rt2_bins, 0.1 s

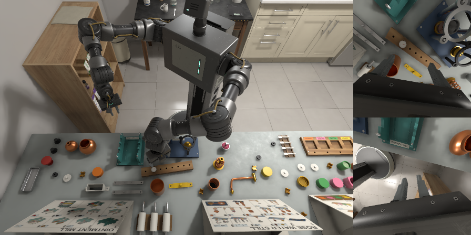R 540 -200 202, 0 0 -100, 92 -38 0, 25. L 576 180 165, -1 0 -100, -96 29 1, 89. Base. Camera 790 456 1090, -43 -34 -84, -63 77 1

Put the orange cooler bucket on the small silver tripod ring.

0 128 128 128 128 128 128 198 141 136 126 128 127 142 48 128 128 128
